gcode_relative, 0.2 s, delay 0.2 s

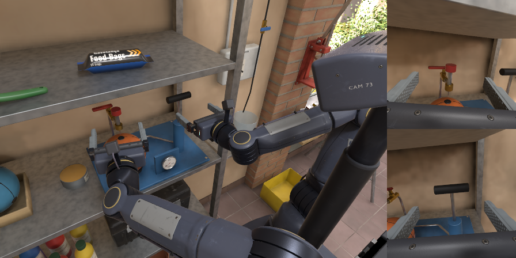R 411 31 1236, 100 0 -8, 0 -100 0, 110. L 416 278 1252, 96 -27 9, -27 -96 0, 110. Camera -113 394 1650, 66 -45 -60, -54 -84 4

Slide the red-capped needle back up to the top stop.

M2
